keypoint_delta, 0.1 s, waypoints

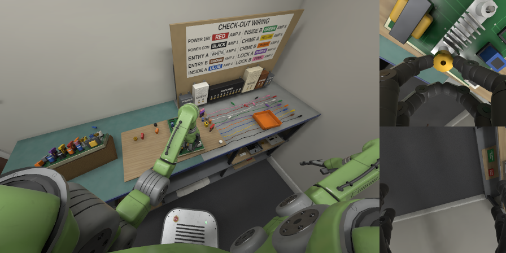R 564 583 163, 0 100 0, -12 0 99, 126, tips 18 -74 147, 18 74 147, -18 74 147, -18 -74 147. L 12 630 356, 6 100 -4, 55 0 83, 19, tips 18 18 146, 18 -17 146, -18 -6 142, -18 6 142. Base. Camera 709, 0 79 62, 100 0 0

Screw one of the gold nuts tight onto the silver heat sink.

R500500500501500500500500500m500500500 L495500497492501466488501517t500487495i500518493m500507497r500493497 B500500500
